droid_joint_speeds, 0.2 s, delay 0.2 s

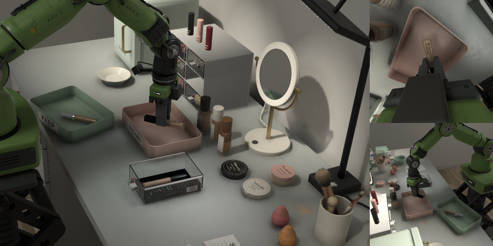R joints -8 56 -13 87 -14 36 55, 490 15 74, 1 0 -100, -72 -69 -1, 17. Torso joints 212. Camera -147 -1313 968, 40 75 -52, 90 -44 5

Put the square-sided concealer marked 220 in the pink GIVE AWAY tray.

[0.02, 0.24, 0.03, -0.13, 0.03, -0.08, 0.00, 0.68, 0.000]
